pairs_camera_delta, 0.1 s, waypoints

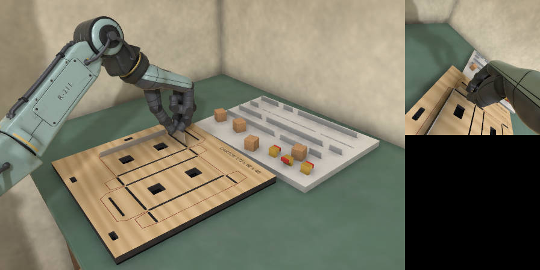R -63 -22 854, 15 88 46, 81 -37 46, 0, tips 19 48 148, 30 65 150, 8 64 150, -13 51 67. Base. Camera 447, -5 -87 -48

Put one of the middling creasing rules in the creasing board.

position x=+0 y=+1 z=+3 rotation rx=-1.2 ry=-3.5 rz=-1.2 grip=+1 thumb thumb_x=+2 thumb_y=+14 thumb_z=-5 index index_x=-1 index_y=-6 index_z=-3 middle middle_x=+0 middle_y=-8 middle_z=-4 ring ring_x=+0 ring_y=+0 ring_z=+1 | base forward=+0 left=+0 turn_left=+0.0
